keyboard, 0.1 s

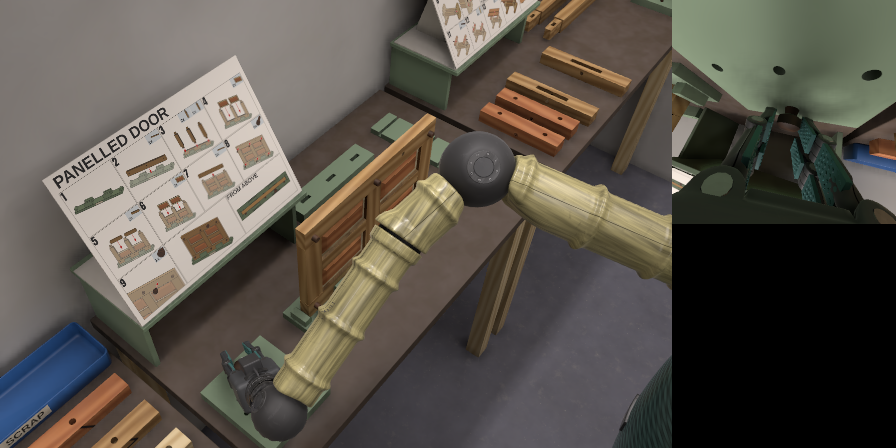R -174 1128 655, -38 58 72, -88 1 -48, 32. Camera 1187, 0 75 66, 100 0 0

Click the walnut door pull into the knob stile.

> x32
